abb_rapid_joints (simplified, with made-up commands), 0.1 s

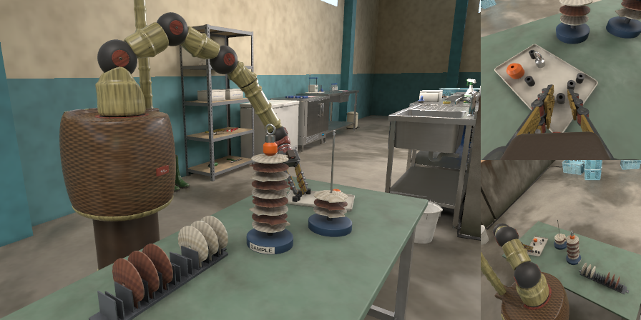R joints -56 62 45 40 -56 57 139, 551 428 35, 53 -46 -71, -65 -76 1, 29. Torso joints 373. Base. Camera 986 -879 490, -46 85 -24, 88 47 -2
MoveAbsJ [-56.1,61.5,44.9,39.9,-56.5,57.1,138.5], v10, fine, tool0;
g_MoveTo 28.8;
Set_torso [373.0];
Set_base [0.0,0.0,0.0];

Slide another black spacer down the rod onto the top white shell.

MoveAbsJ [-56.1,61.5,44.9,39.9,-56.5,57.0,138.6], v10, fine, tool0;
g_MoveTo 9.1;
